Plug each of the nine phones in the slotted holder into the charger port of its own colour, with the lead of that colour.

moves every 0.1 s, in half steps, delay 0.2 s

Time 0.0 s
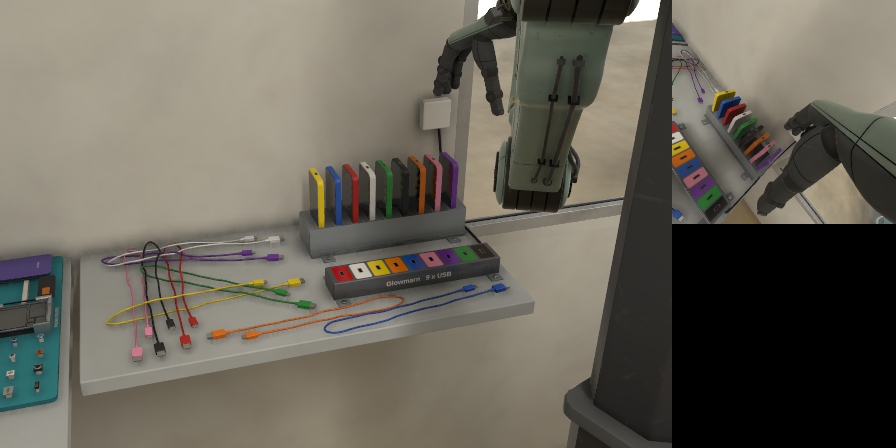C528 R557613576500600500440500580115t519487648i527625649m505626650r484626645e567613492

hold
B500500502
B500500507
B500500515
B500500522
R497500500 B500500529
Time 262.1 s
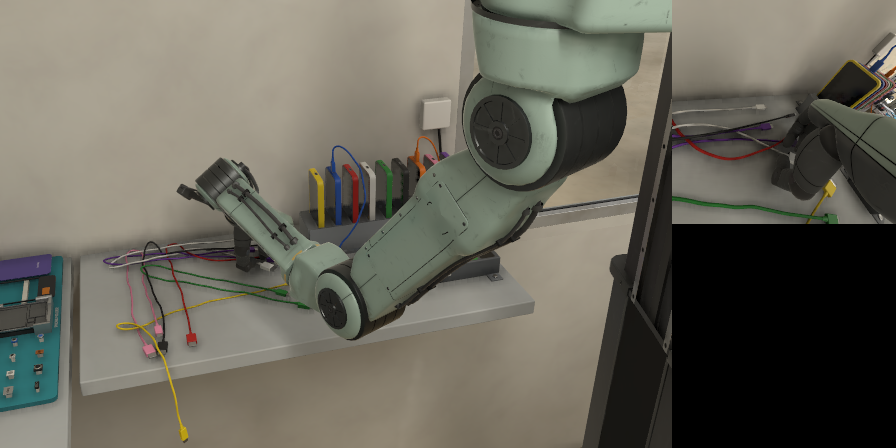C528 R461690561490599507558500582005t522539629i524574630m508553590r486549580e507644464

hold
hold
hold
Ri500501501
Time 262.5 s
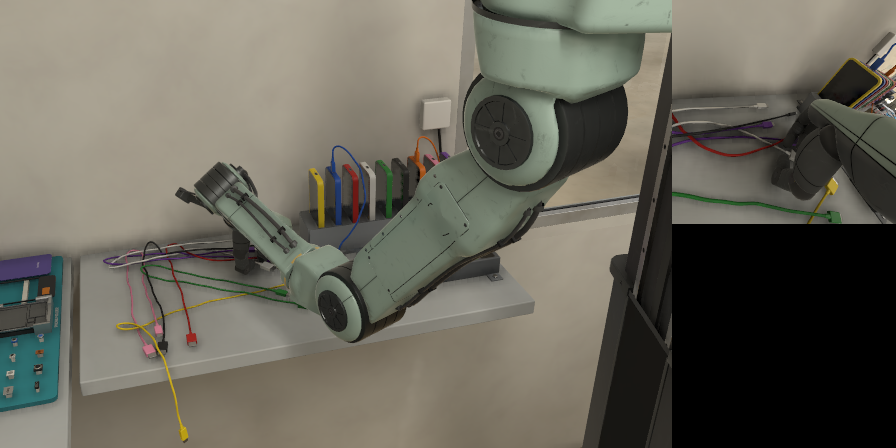C528 R461691561490599508558499582005t522539629i524574630m508553590r486549580e507644463

Rt500501500i500499501
Rt500504500i500496501
R501512499t500505500
Ri500495500
Rt500503500i501495500
Rt500503500
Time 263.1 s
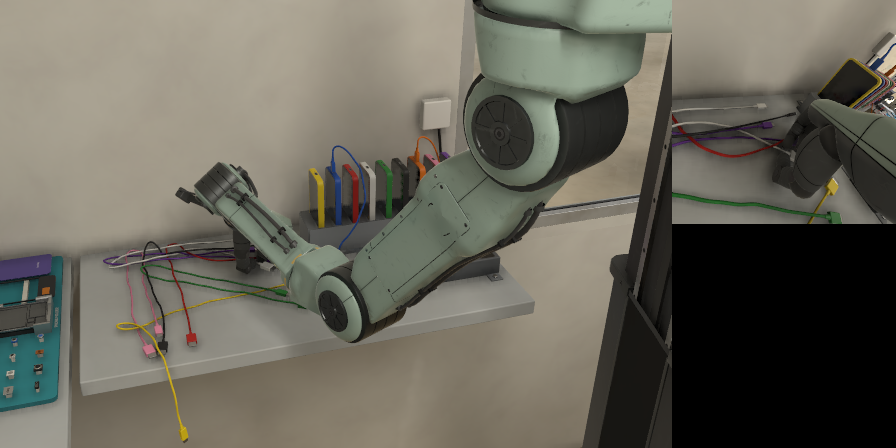C528 R461691561490599509558499582000t522543629i524571631m508553590r486549580e507644463

Rt500503500i500496501
Rt500504500i500496501
Rt500504500i500496501
Rt500504500i500496500
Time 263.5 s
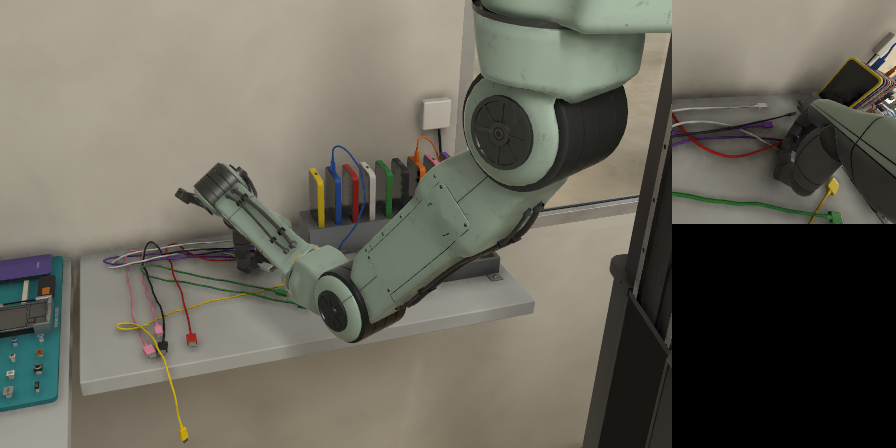C528 R460691561490599508558499582000t522546629i525565630m508553590r486549580e507644463

Rt500505500i500499500
Rt500501498
Rt502513492i503488493m500500498r500500498
R504508498t504523484i505478484m500499496r500500496
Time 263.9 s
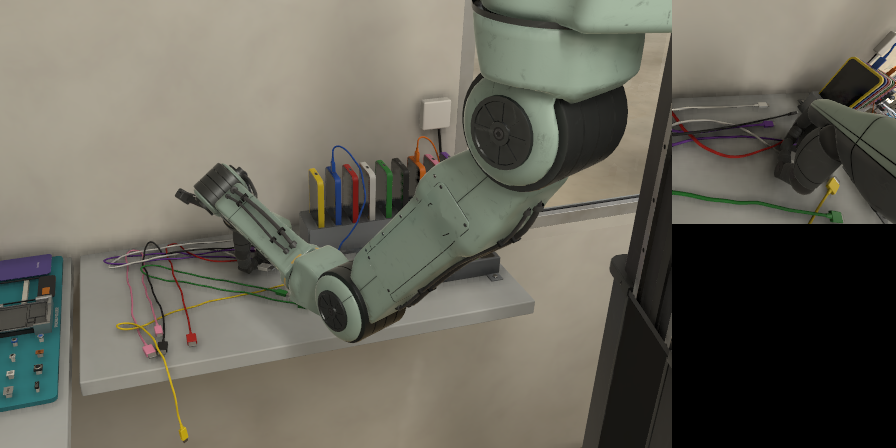C528 R460691561490599508558499582000t522548630i525564631m508553590r486549580e507644463

Rt506531477i507473477
Ri507473478m500500496r500500496
R503506497m500500496r500500497
R503500497m500500496r500500497
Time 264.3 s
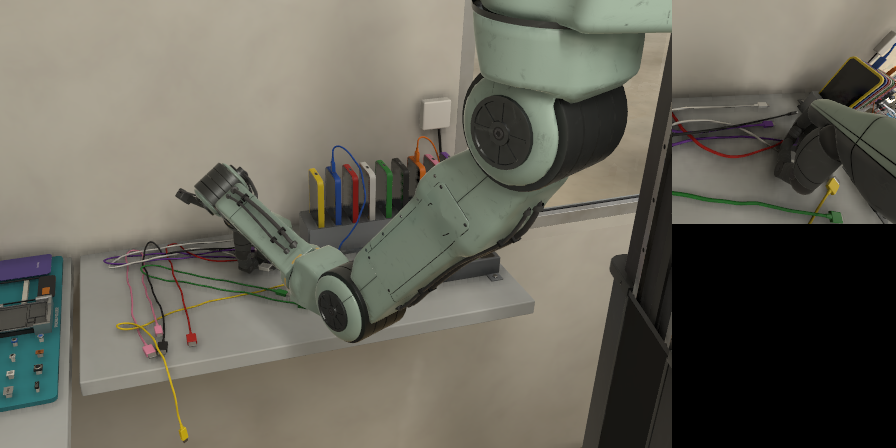C528 R461692561490599508558499582000t523548629i525562630m508552586r486549576e507644463

R503490497m500500496r500501497
R501478499i507473477m500500496r500501497
R500470500t505528480i506475480m500500496r500501497
R500478500t504524483i505478484m500500496r500501497
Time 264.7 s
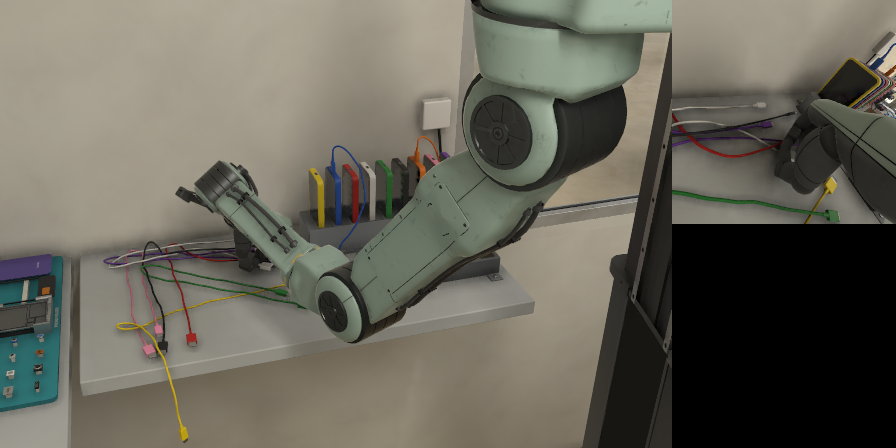C528 R461690560490599507558500582000t522549630i525562631m508552581r486549572e508644463

Rt503520486i504481487m500500497r500501497
Rt502517490i503485490m500500497r500501497
Rt502516490m500501498r500501497
Rm500502499r500501498
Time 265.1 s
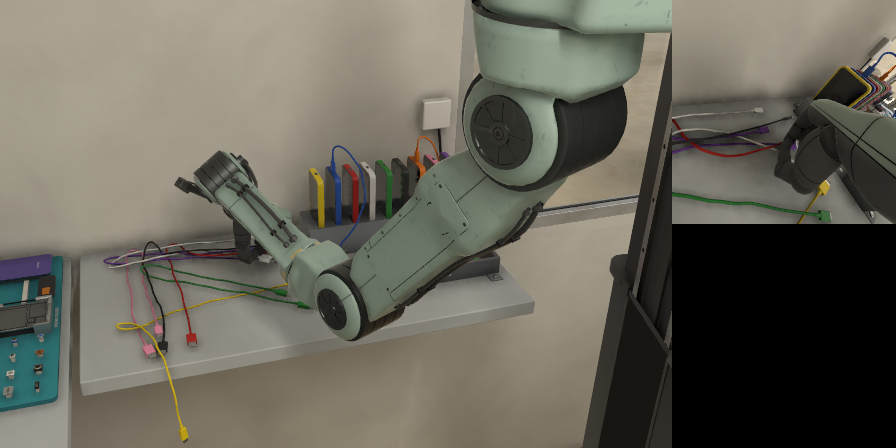C528 R461686560490599507558500582000t523548630i525562631m508552576r486551568e507644464

Rr500501500
hold
hold
R497496503500498500500
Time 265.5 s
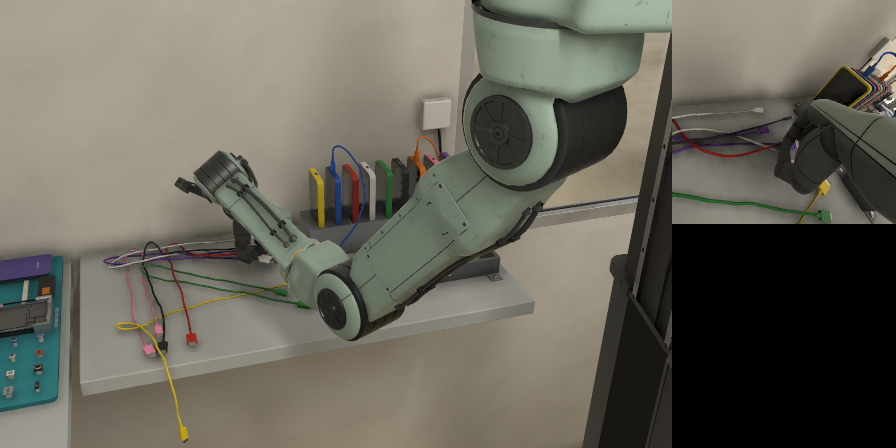C528 R461686560490599507558500582000t523548630i526562631m508554575r486552567e507644464

R492490506500494500500
R484482509500492500500
R477476514500488500500
R466468518500486500500
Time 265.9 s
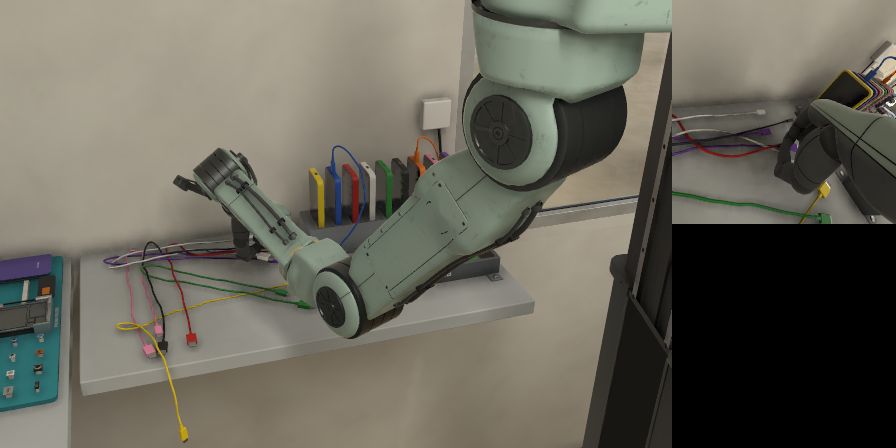C528 R460685561490599507555500583000t523548630i526562631m508554575r486552567e507643464

R460464518500486500500
R451456516500484500500
R446454513500484500500
R444452509501488501500
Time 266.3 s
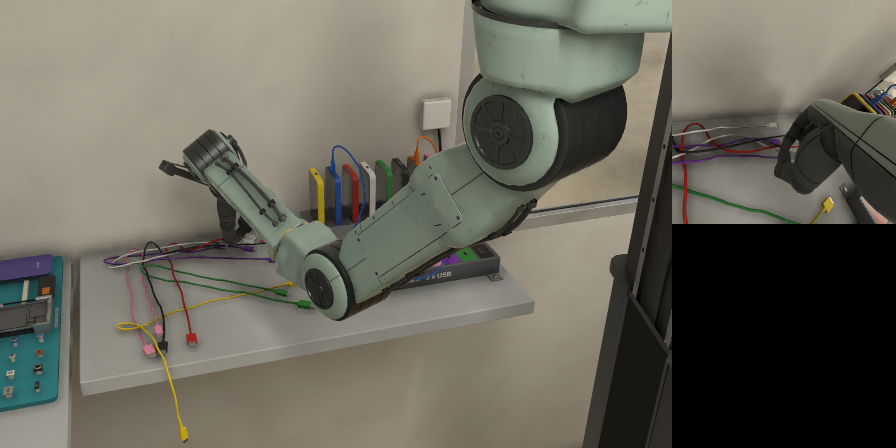C528 R452678565490599505546500589000t523548630i526562631m508554575r486552567e503639468

R444450503501490501500
R445450499500492500500
R445448496500492500500
R444448491501492501500
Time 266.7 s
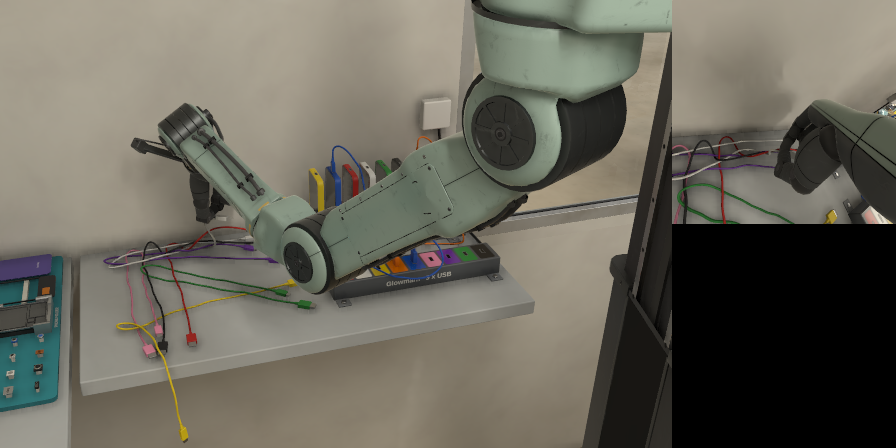C528 R439667567489599505538500593000t523548630i526562631m508554575r486552567e496631472

R445450486500494503500
R447450482499494501500
R449450479500494500500
R450450475500496500500
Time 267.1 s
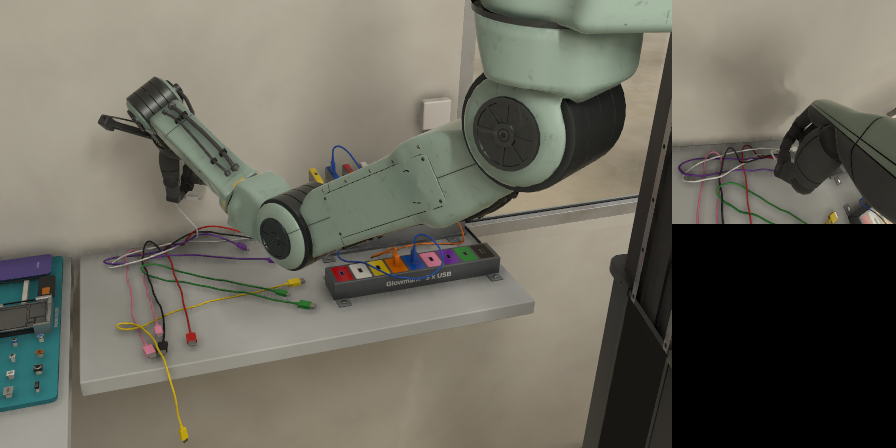C528 R427656564488599504533500594000t523548630i526562631m508554575r486552567e488623474

R450452472500496500500
R453456472500496500500
R460460473500496500500
R467466476500496500500
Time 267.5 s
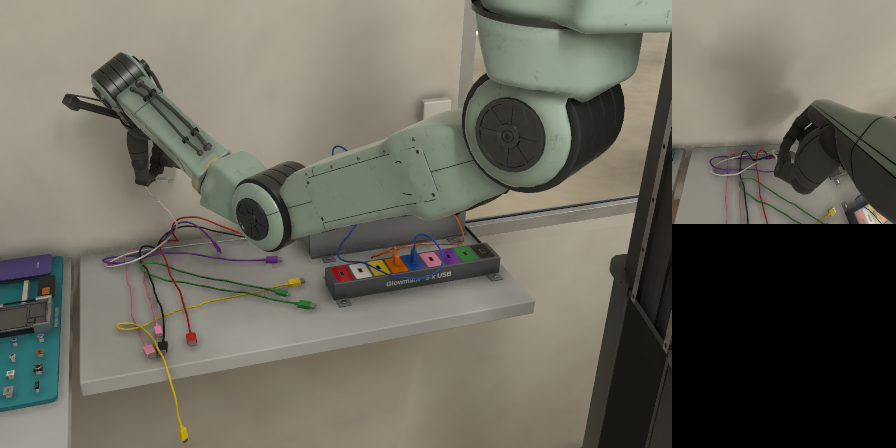C528 R415645559488599504529500596000t523548630i526562631m508554575r486552567e481615473

R475474480
R482480487500498500500
R490488491
R496494496
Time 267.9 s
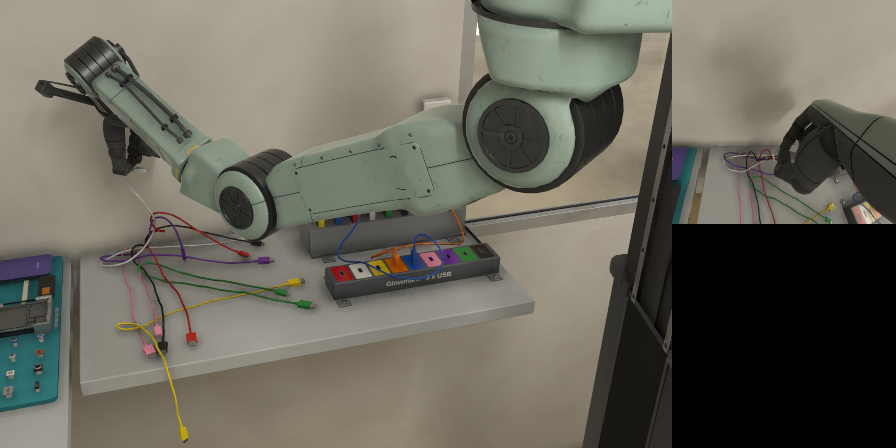C528 R408638554488599504527500596000t523548630i526562631m508554575r486552567e476610472

hold
hold
R500500500
hold
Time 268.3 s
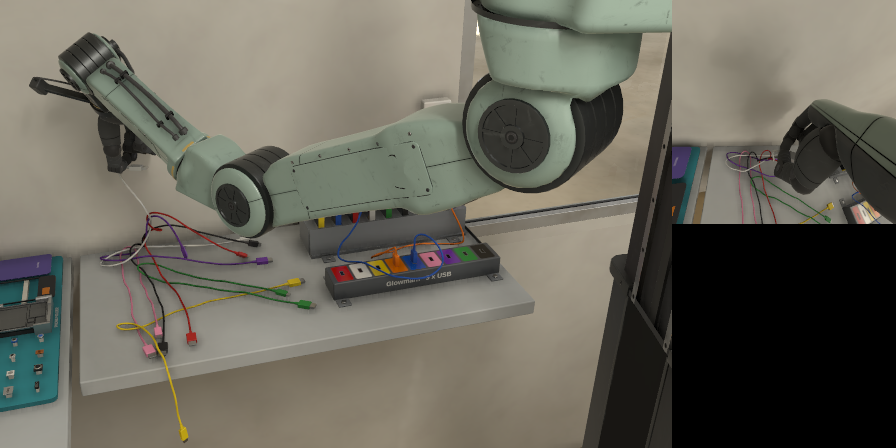C528 R407637553489599504527500596000t523548630i526562631m508554575r486552567e475609471

hold
hold
hold
hold
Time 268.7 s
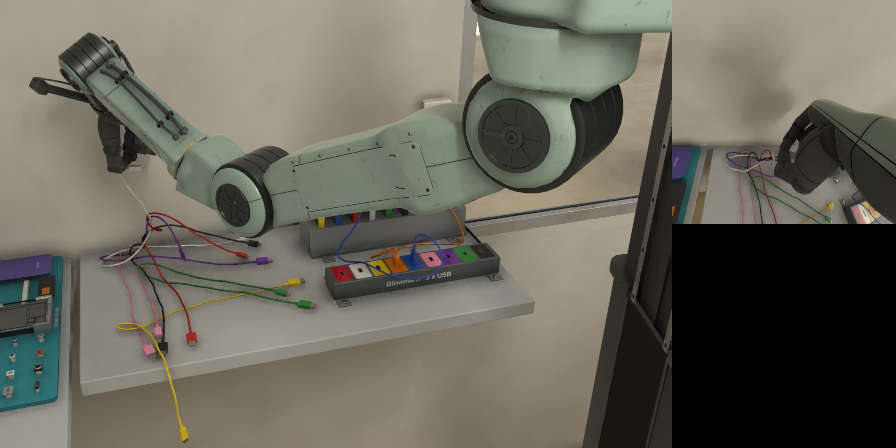C528 R407637553488599504527500596000t523548630i526562631m508554575r486552567e475609471

hold
hold
hold
hold
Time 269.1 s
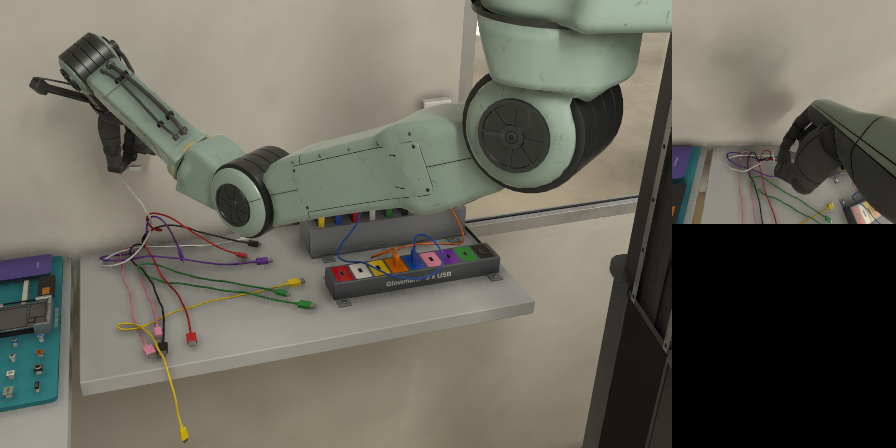C528 R407637553488599504527500596000t523548630i526562631m508554575r486552567e475609471

hold
hold
hold
hold
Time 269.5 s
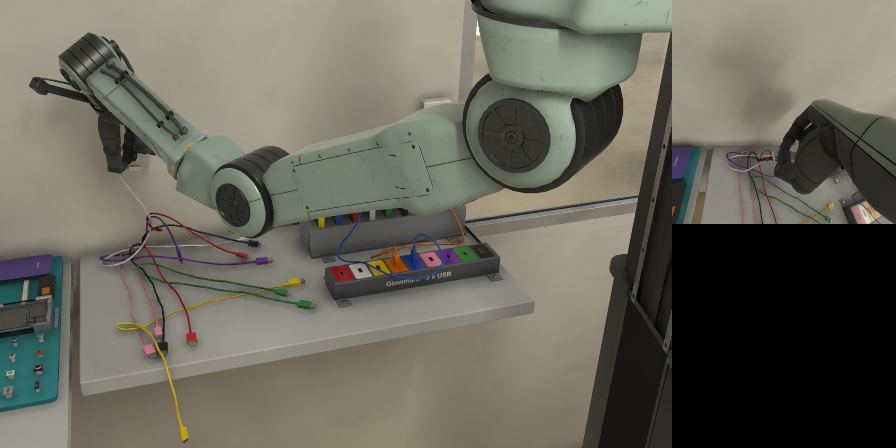C528 R407637553488599504527500596000t523548630i526562631m508554575r486552567e475609471

hold
hold
hold
hold
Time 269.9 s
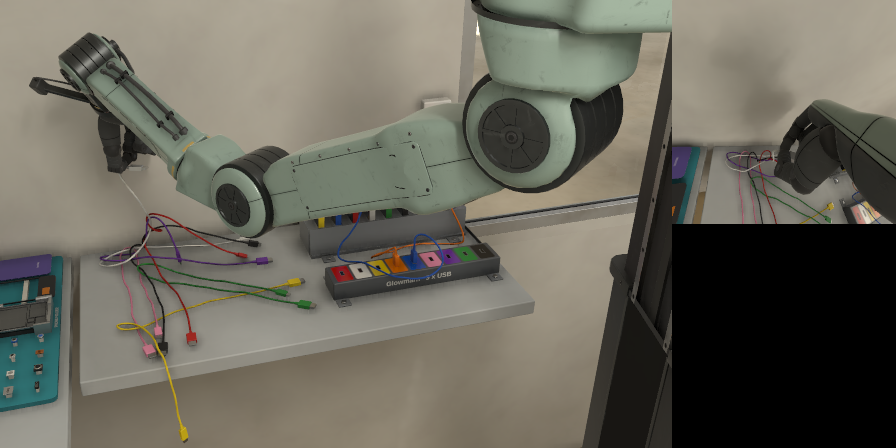C528 R407637553488599504527500596000t523548630i526562631m508554575r486552567e475609471

hold
hold
hold
hold
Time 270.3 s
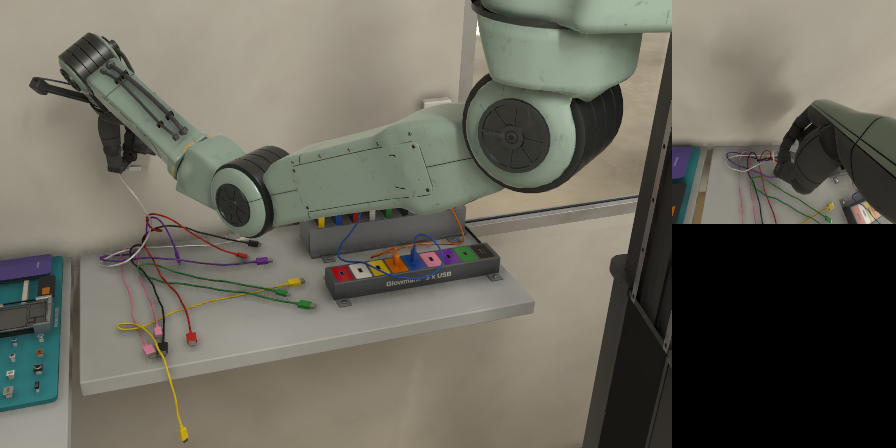C528 R407637553488599504527500596000t523548630i526562631m508554575r486552567e475609471

hold
hold
hold
hold
R502498494
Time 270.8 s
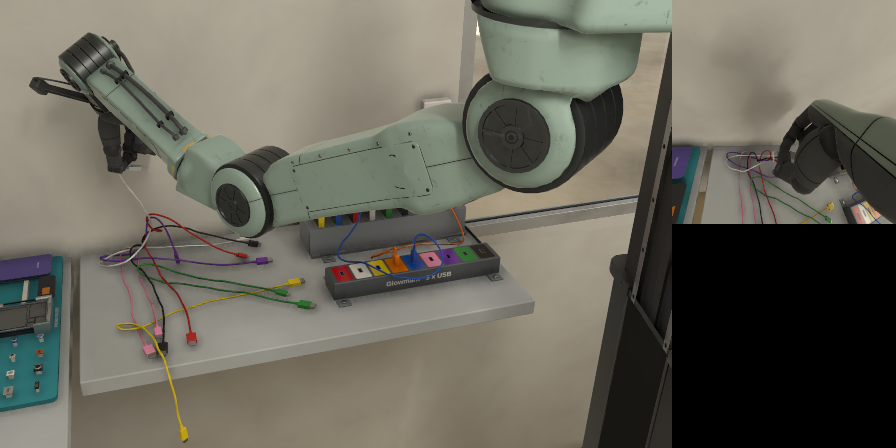C528 R407637553488599504527500596000t523548630i526562631m508554575r486552567e475609471

R504496490
R504494480
R507494471
R506492463
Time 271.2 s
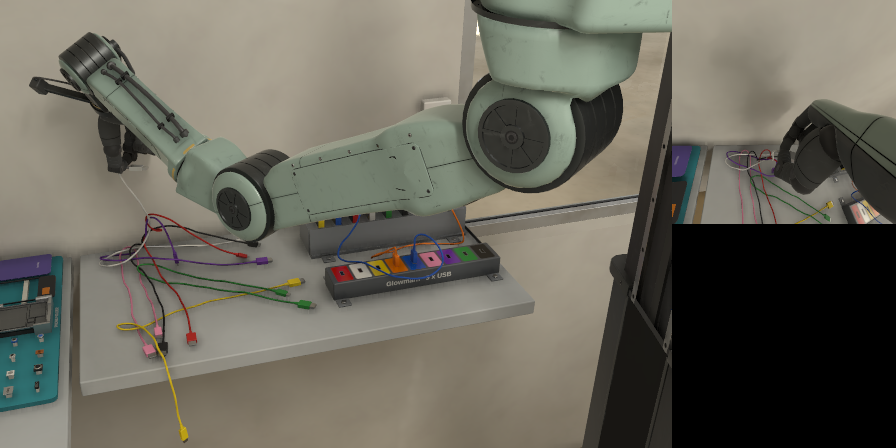C528 R408637552488599504527500596000t523548630i526562631m508554575r486552567e475610471

R504488456500498500500
R502486453499496499500t502518489i503484489
R500486455499496499500t503521486i504481486m500500501
R496488462t504523484i505479484
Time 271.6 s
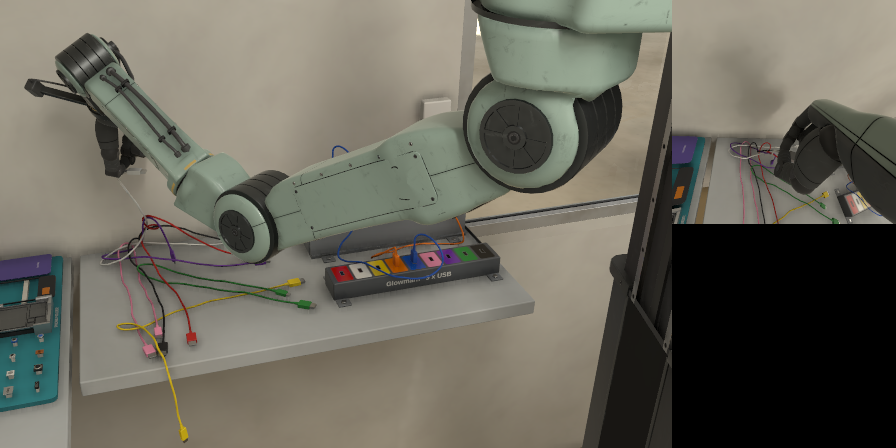C528 R409635543488599504526499597000t523548630i526562631m508554575r486552567e476615467

R495490469500498500500t504526481i505477481
R495492479t505529479i506474479
R496496486499498499500t506531476i507472476
R498498493
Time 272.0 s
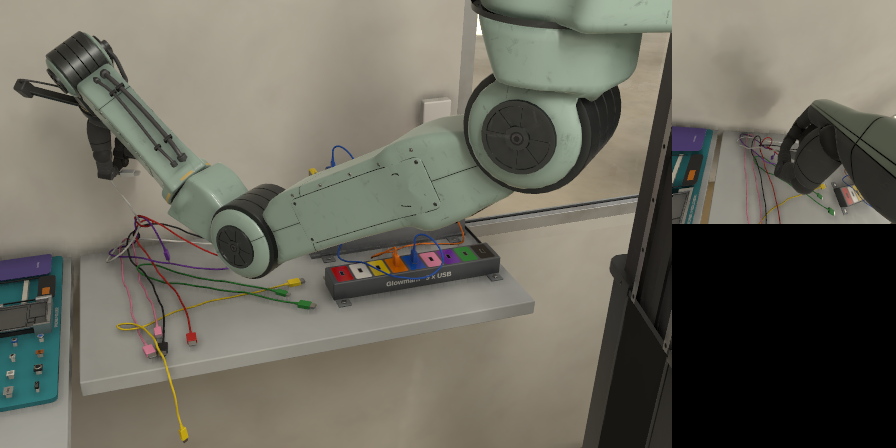C528 R408632535488599504524499597000t522548630i525562631m508554576r486552567e475618462

hold
hold
hold
hold
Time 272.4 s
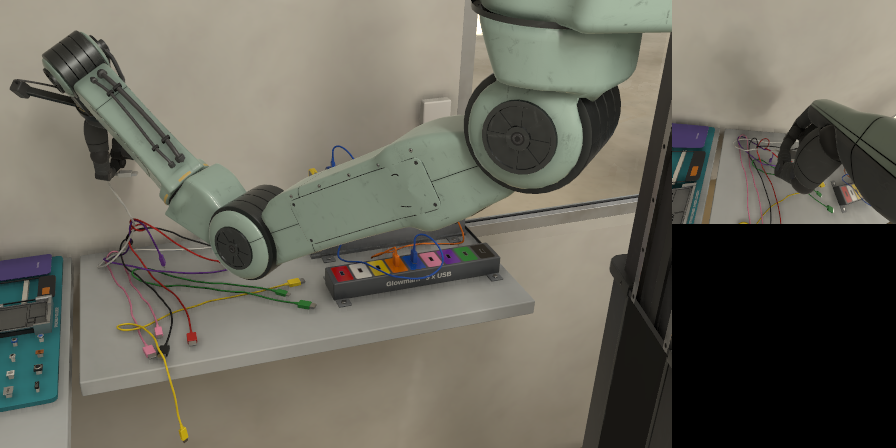C528 R408632534489599503523500597000t523549630i525562631m508554576r486552567e475618462

hold
hold
hold
R505504497500496500500
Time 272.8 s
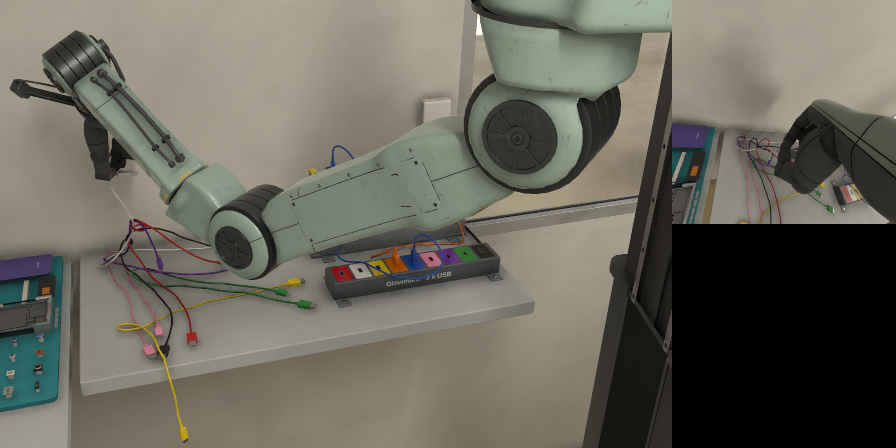C528 R408632534489599503523500597000t523549630i525562631m508554576r486552567e475618462

R511510497500492500500
R521516495500488500500
R528522490500482500500
R536534489500474500500
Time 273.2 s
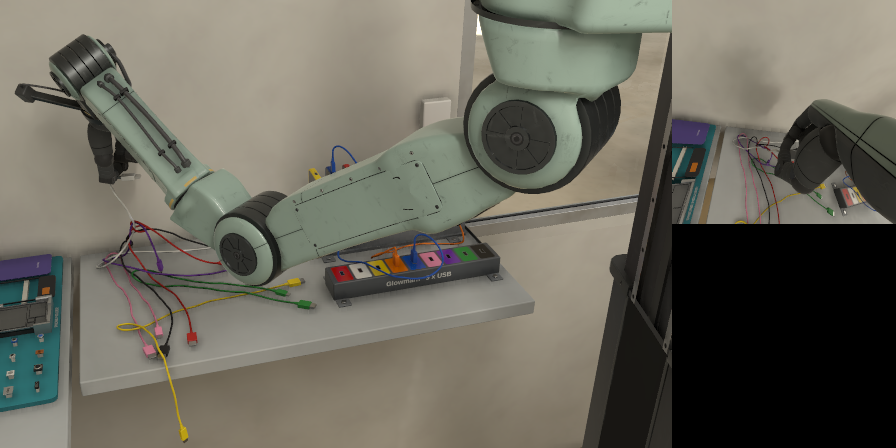C528 R410633533488599502519500598000t523549630i525562631m508554576r486552567e476620461

R543542490499470501500
R545550492499468501500t505528479i506474479m500500499
R544556493500468500500t506531476i507472476
R541560496500470500500
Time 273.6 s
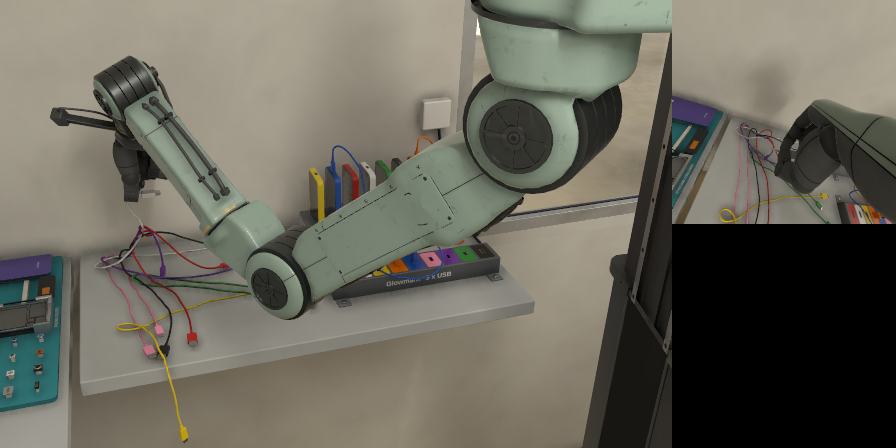C528 R418641531488599500499500600000t523549630i525562631m508554576r486552567e486632460

R538562502500472500500
R533564505499474501500
R529566507499476501500m500500501
R526564507500478500500
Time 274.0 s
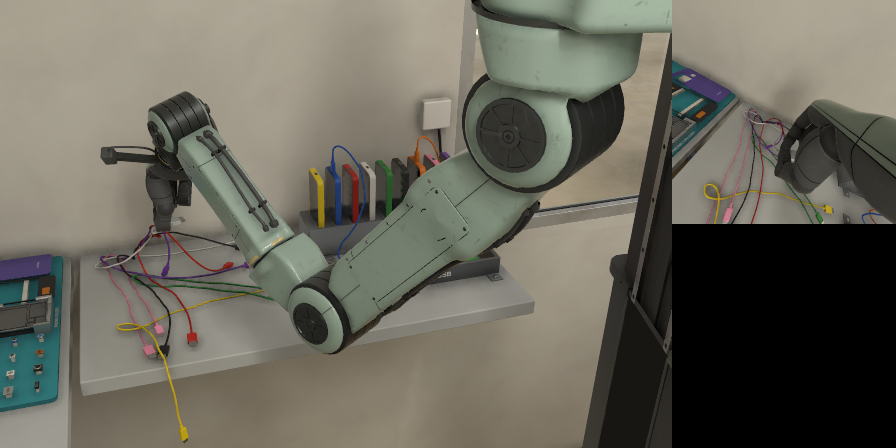C528 R427655530488599497476500597000t523549630i525562631m508554575r486552567e499643457

R522562509500480500500
R516560509500484500500
R513558509500486500500
R512554508501486501500
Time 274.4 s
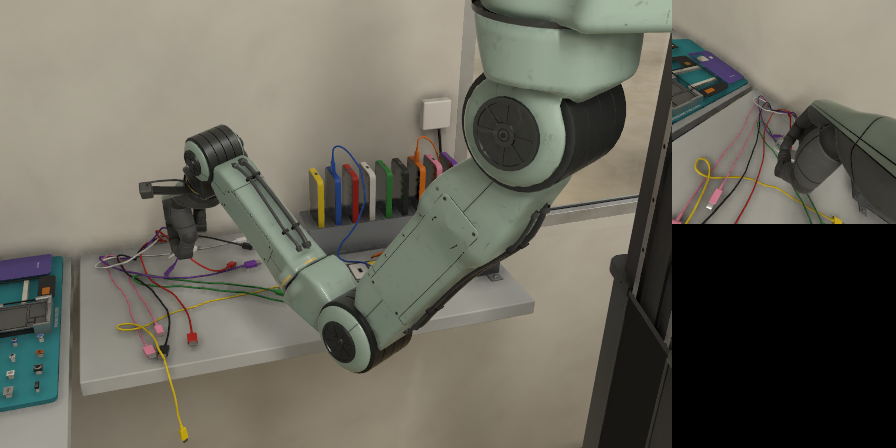C528 R432669532489599495460500592000t523549630i525562631m508554576r486552567e509650454

R510552509501488501500t505528479i506475479m500500499
R509550508500492500500t504526481i505476481
R507544507500494500500t505528479i506474479
R506538505500494500500
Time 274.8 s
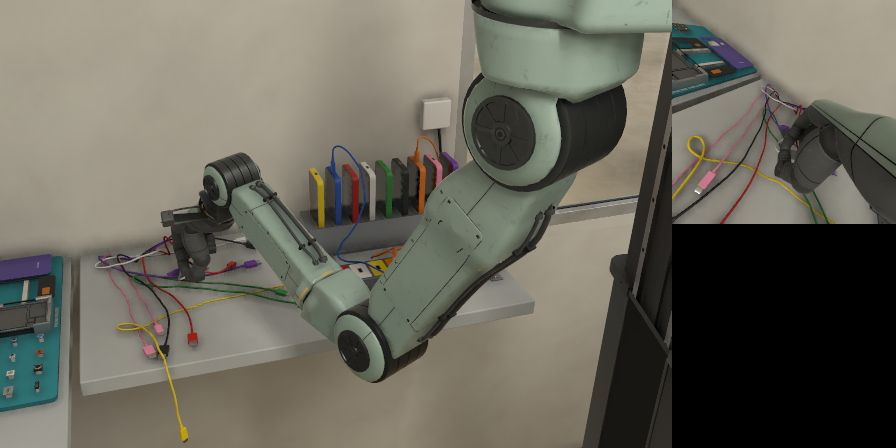C528 R435681534490599494451500587000t523549630i525562631m508554575r486552567e514652453

R504532504501496501500t504525482i505477482m500501499r500501499
R503524503t503521486i504481486m500501498r500501498
R501516501t502517489i503484489
R500508500500500500500t502516490i503485490m500499500
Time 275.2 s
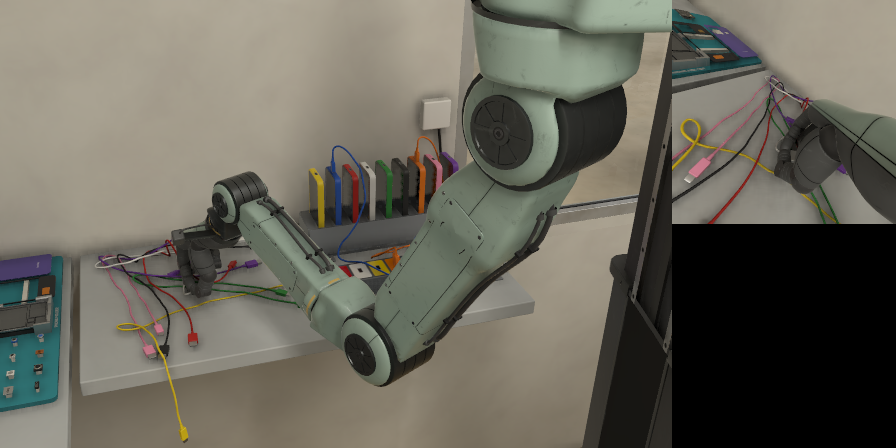C528 R436690535490599494448500585000t523549630i525562631m508555575r486553567e516653452

R500506500m500499501r500500501
Rm500499502
Rr500499501
hold
